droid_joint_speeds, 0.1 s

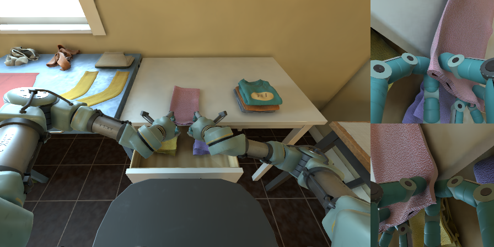R joints 50 29 -71 127 40 -102 -84, 527 -44 807, 78 24 -58, -55 -17 -82, 6, tips 0 -16 143, 7 5 141, -7 5 140. L joints 84 30 -114 128 38 -91 -50, 528 55 809, 78 -25 -57, 55 -16 82, 6, tips 0 15 143, 7 -5 141, -8 -5 141. Torso joints 262. Base. Head 0 49. Camera 104 0 1295, 66 0 -75, 0 -100 0

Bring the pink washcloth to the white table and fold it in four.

[0.02, -0.01, 0.02, 0.01, 0.05, -0.04, 0.01, 1.00, 0.000, 0.016, -0.001, 0.000, 0.000, 0.000, 0.000, 0.000, 0.000, 0.03, 0.00, 0.02, 0.01, 0.04, 0.00, -0.01, 1.00, 0.000, 0.000, 0.000, 0.000, 0.000, 0.000, 0.000, 0.000, 0.000, 0.000, 0.000, 0.000, 0.00, 0.00, 0.00]
